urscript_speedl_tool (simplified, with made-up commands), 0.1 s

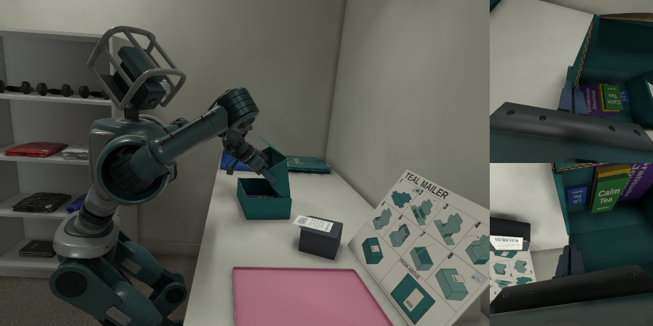R 120 349 1114, 70 69 18, -27 2 96, 2. L 73 350 1352, 73 68 5, 3 3 -100, 2. Base. Camera 502, 2 25 97, 100 -7 0

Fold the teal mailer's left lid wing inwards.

right: speedl(in_tool([0.031, 0.031, 0.005, 0.29, -0.21, 0.37]), a=5)
right: rq_move(255)
left: speedl(in_tool([-0.033, 0.042, 0.005, 0.37, 0.18, -0.51]), a=5)
left: rq_move(254)
set_base([0.000, 0.000, 0.00])
